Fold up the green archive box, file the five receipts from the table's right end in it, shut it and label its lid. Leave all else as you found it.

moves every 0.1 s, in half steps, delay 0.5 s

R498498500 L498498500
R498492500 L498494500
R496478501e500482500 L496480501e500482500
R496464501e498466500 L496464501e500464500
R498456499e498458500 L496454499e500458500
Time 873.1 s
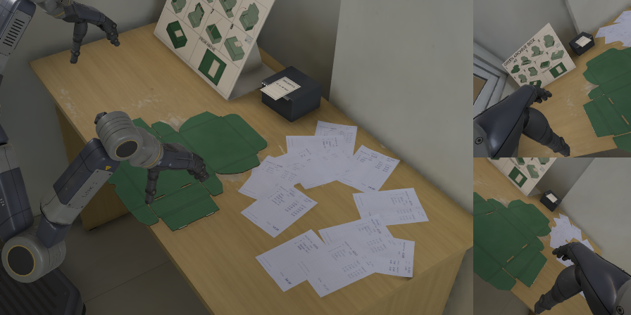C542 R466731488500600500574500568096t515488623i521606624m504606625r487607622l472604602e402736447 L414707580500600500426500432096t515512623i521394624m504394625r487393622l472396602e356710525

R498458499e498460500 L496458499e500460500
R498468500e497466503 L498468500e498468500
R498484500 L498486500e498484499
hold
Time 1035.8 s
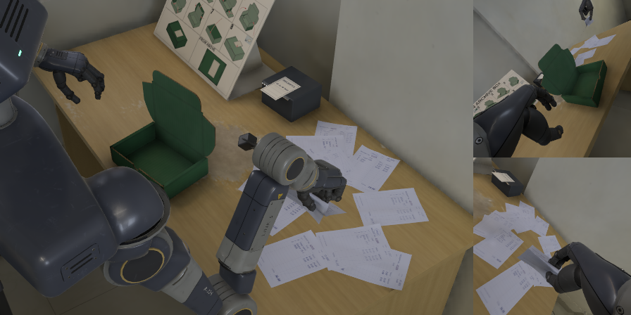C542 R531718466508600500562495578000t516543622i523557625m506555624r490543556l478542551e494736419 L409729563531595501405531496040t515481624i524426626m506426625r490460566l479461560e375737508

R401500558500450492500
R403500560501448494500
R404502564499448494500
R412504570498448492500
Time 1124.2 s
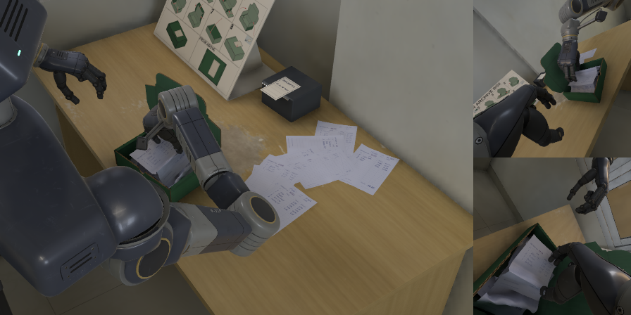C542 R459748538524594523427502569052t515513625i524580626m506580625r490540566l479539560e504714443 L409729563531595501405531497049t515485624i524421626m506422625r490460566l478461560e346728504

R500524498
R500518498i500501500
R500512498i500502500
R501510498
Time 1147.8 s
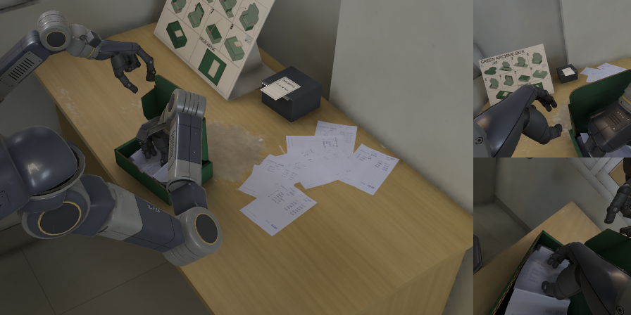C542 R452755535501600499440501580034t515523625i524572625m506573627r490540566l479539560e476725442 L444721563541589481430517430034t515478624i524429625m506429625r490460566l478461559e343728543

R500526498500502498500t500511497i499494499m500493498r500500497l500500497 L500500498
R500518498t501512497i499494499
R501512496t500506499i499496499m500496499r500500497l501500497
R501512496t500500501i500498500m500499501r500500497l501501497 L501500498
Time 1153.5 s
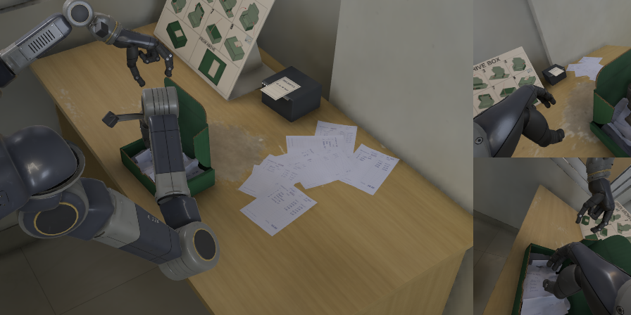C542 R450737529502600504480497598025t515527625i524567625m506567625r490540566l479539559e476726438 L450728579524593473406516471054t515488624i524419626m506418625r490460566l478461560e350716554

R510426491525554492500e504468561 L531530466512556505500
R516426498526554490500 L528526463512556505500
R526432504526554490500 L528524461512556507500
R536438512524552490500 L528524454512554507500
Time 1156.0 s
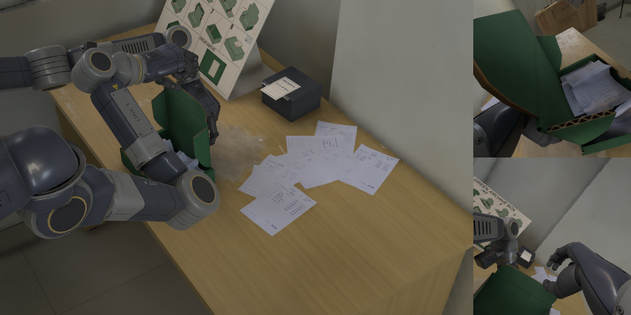C542 R468697533542585533567447552026t515527625i523567625m506567625r490540566l479539559e475714460 L474751551488598488430500571054t515488624i524419626m506418625r490460566l478461560e394699547

R462574480475492524500e413566481
R473596490473492527500e441552467
R489604505472490529500e463540464
R498608511475492526500e478532460
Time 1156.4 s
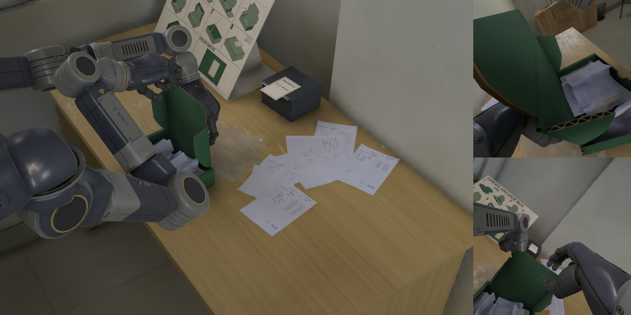C542 R459701527532590528570457557026t515527625i523567625m506567625r490540566l479539559e465721463 L474751551488598488430500571054t515488624i524419626m506418625r490460566l478461560e394699547

R503608512481494523500
R505608511489496515500
R504608509
R503592505500500500500
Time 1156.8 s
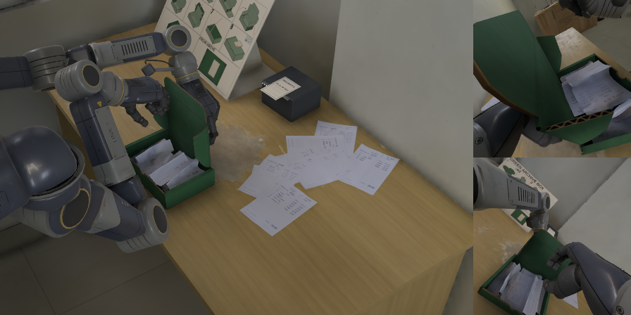C542 R452721525512599510571485568026t515527625i523567625m506567625r490540566l479539559e450733457 L474751551488598488430500571054t515488624i524419626m506418625r490460566l478461560e394699547

R500566502
R500544500
R500532498
R502520500
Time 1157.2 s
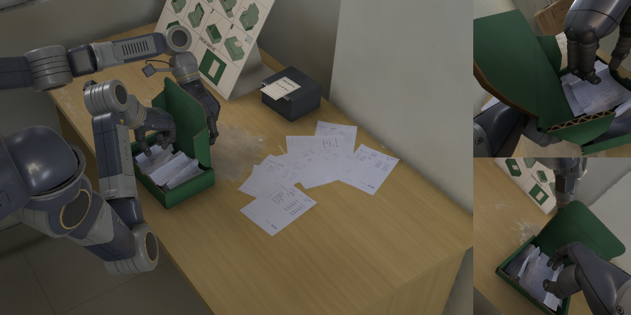C542 R453745528500600500570500571026t515527625i523567625m506567625r490540566l479539559e446740446 L474751551488598488430500571054t515488624i524419626m506418625r490460566l478461560e394699547

R505508505
R510502508
R512500507
R512498507
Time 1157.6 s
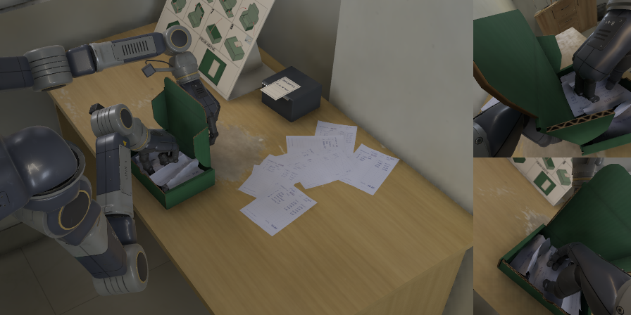C542 R453757528500600500570500571026t515527625i523567625m506567625r490540566l479539559e442743440 L474751551488598488430500571054t515488624i524419626m506418625r490460566l478461560e394699547

R510498508
R507494504
R502486501
R500468500
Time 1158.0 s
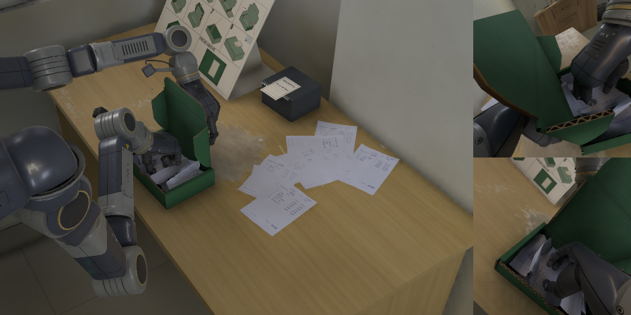C542 R455758529500600500570500571025t515527625i523567625m506567625r490540566l479539559e443743440 L474751551488598488430500571054t515488624i524419626m506418625r490460566l478461560e394699547

R498448499
R491424490
R483404479
R479390474506502492500
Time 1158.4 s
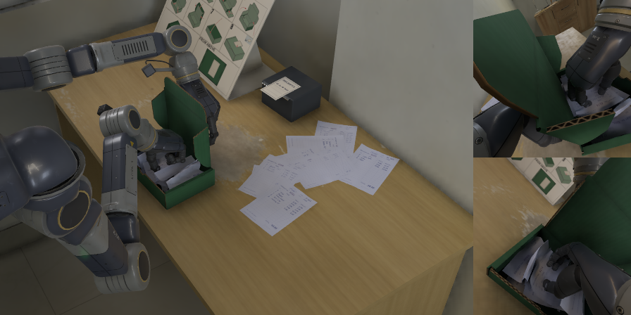C542 R457757531500600500570500571025t515527625i523567625m506567625r490540566l479539559e444742442 L474751551488598488430500571054t515488624i524419626m506418625r490460566l478461560e394699547

R481386474516506482500e519476539
R486386477523508474500
R496386482526510469500
R508388492526510469500
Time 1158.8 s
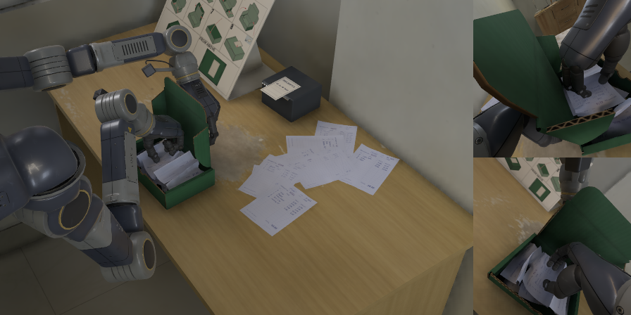C542 R455741529500600501570499571025t515527625i523567625m506567625r490540566l479539559e447739449 L474751551488598488430500571054t515488624i524419626m506418625r490460566l478461560e394699547

R518392500526510469500
R541416519524508472500
R569452541521508477500
R574488544515506484500e527504477
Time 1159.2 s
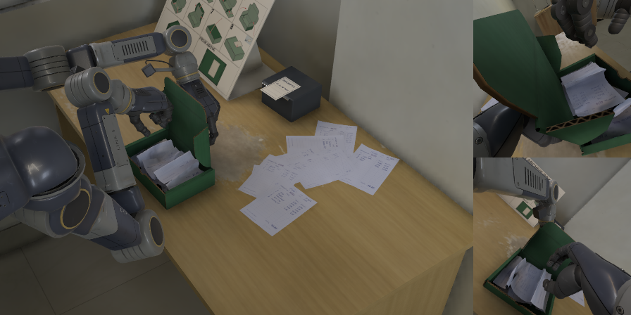C542 R453716525519597516572475565025t515527625i523567625m506567625r490540566l479539559e450733458 L474751551488598488430500571054t515488624i524419626m506418625r490460566l478461560e394699547

R555514534e518510473
R529520520e508510480
R510510506
hold
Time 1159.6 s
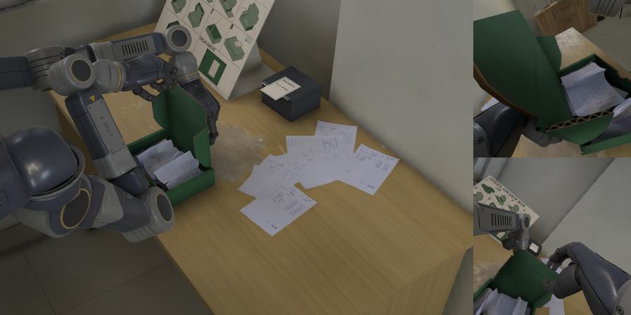C542 R464698530539587531568450554025t515527625i523567625m506567625r490540566l479539559e455728462 L474751551488598488430500571054t515488624i524419626m506418625r490460566l478461560e394699547

hold
hold
Re514494497
R498498499e536480498
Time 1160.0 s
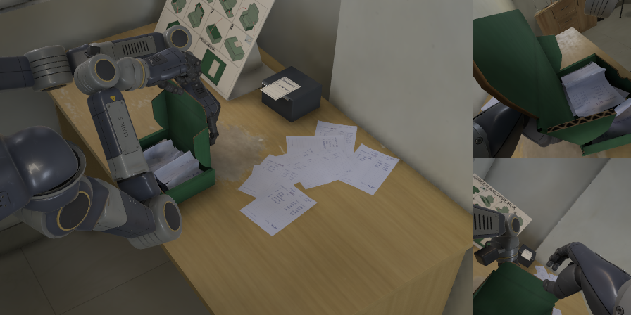C542 R472700535542585533567447552025t515527625i523567625m506567625r490540566l479539559e458729459 L474751551488598488430500571054t515488624i524419626m506418625r490460566l478461560e394699547

R498498499e552470496
Re554464495
R500500498500500500500e554460495
Re552456496
Re540462497
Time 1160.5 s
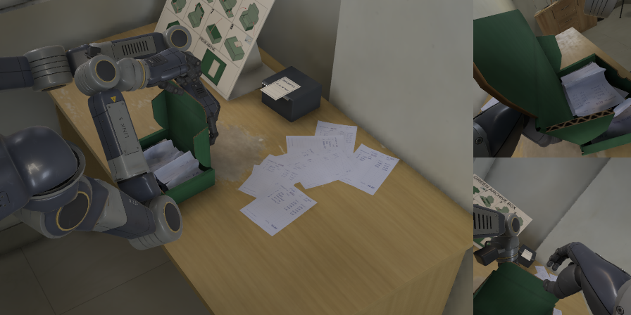C542 R472700535542585533567447552025t515527625i523567625m506567625r490540566l479539559e461727459 L474751551488598488430500571054t515488624i524419626m506418625r490460566l478461560e394699547

hold
hold
hold
R496520501 L491500488
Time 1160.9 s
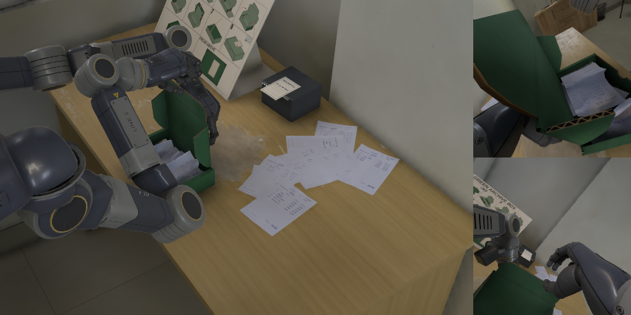C542 R472700535543584533567446551025t515527625i523567625m506567625r490540566l479539559e473718458 L474751551488598488430500571054t515488624i524419626m506418625r490460566l478461560e394700547

R497540503t500503499i500497500m500497500 L484502477500502500500
R498544500t501510498m500497499r500500499 L481504480
R500534498t500504500i500498500m500497500r499500500e497516480 L482502486
R500520500t500501500i500498500e502506489
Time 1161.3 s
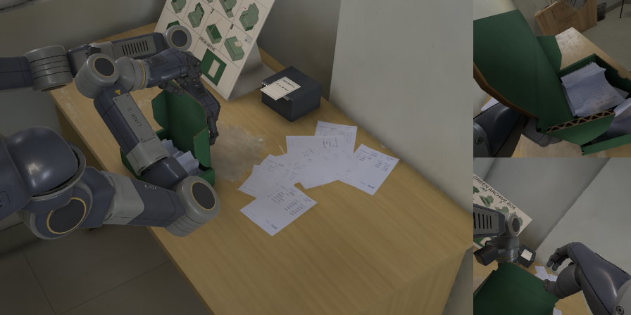C542 R472700535542584533567446551025t515527625i523567625m506567625r490540566l479539559e476716457 L474751551488598488430500571054t515488624i524419626m506418625r490460566l478461560e394699547

Rt501507498i500495499m500495499r500500499l500500499 L497498497
Rt500500501i500498500m500498500r501500500l500500501
Rt501507498i500498499m500497499r500500499l500500499
Rt501517494i499492498m500492497r500500497l500500498
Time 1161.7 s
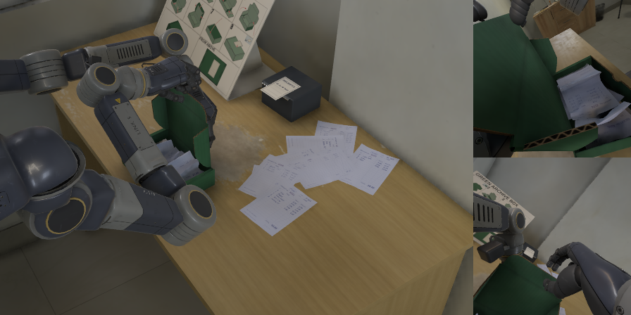C542 R471708536542585533567447552018t515532624i523565625m506565625r490540566l479539559e474721453 L471752547488599488430500572054t515488624i524419626m506418625r490460566l478461560e389704549

R497498497501500498500t500502499i500500501m500499500r499500500l501500500
R497500497503502495500t500507498i499497499m500497499r500500499l500500499
R497500497508502490500t502516493i499492497m499491496r500501498l500501498
R497502497513500485500t503524487i498487494m499487493r500500497l501500497
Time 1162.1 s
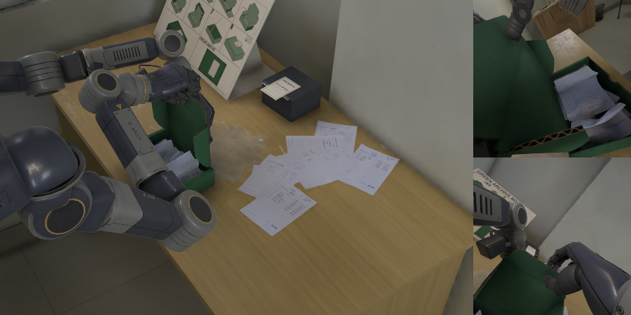C542 R472710536542584533567446552012t515535624i523561625m506561625r490540566l479539559e474721453 L470752547488598488430500572054t515488624i524419626m506418625r490460566l478461560e389704549

R495502495515500478500t503522488r500500497l501501498
R492502494524500470500t503522489i498487495m499486493r500500497l501501498
R490506492530500460500l500500498e502518458
R489508490533500457500r500501497l500500498e505512460
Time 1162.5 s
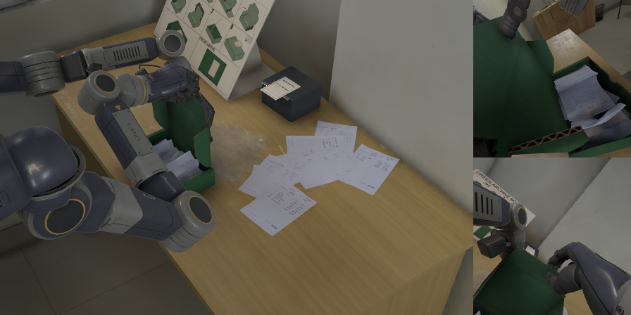C542 R471710536545583534566444550002t516542622i523559624m506559624r490540564l479539558e474722452 L470752547488598488430500572054t515488624i524419626m506418625r490460566l478461560e389704549

R487510489533500457500l500500498e505508468
R485514489531500458500e505504478
R485518489530500462500t503521489m500484491r500501498l500501498
R485522487525500467500
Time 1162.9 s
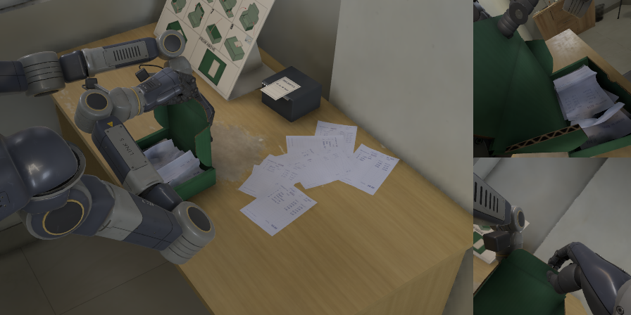C542 R471710535559566545553425540000t516545621i523558624m506558624r490541561l479541555e474726445 L470752547488598488430500572054t515488624i524419626m506418625r490460566l478461560e389704549

R485526487519500475500
R490530492511500485500t503519490i497485494r499501499
R496532499
R502532501t503516492m497483491 Li501499499
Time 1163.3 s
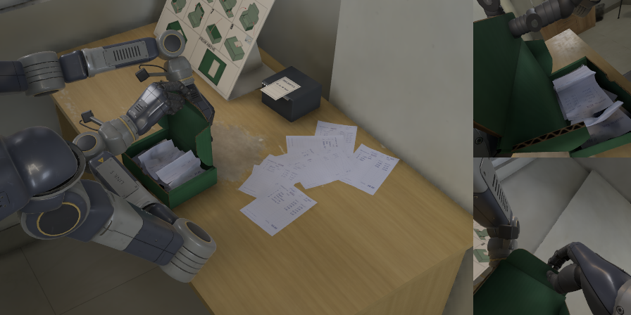C542 R468712534575533557526406520000t516545621i523559624m505559624r490541558l479541553e474727439 L470752547488598488430500571054t515488624i523419626m506418625r490460566l478461560e389704549

R505532505
R508530506
R510526506
R510520506t504520490i499486494m499485492
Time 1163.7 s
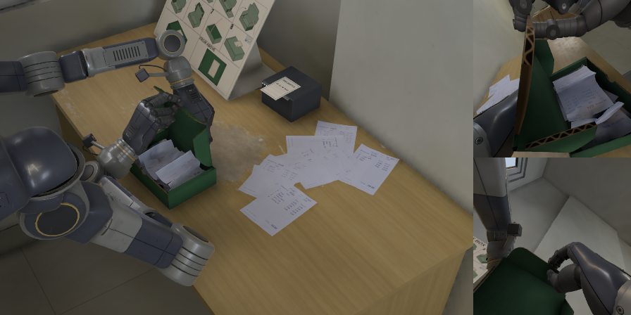C542 R465715531578513561510401507000t516548619i523559625m508559624r490542557l478541551e473728439 L470752547488598488430500571054t515488624i523419626m506418625r490460566l478461560e389704549

R510518506 Li501499501
R509516504
hold
hold
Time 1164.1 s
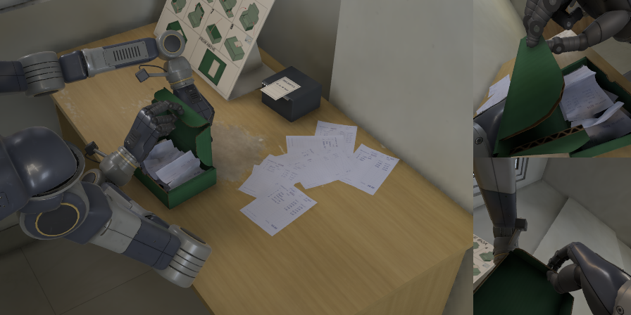C542 R466720532578512561510401507000t516545621i522558624m506558624r489543556l478541551e473729438 L470752547488598488430500571054t515488624i523419625m506418625r490460566l478461560e389704549

Li501499500
hold
hold
Li502499500
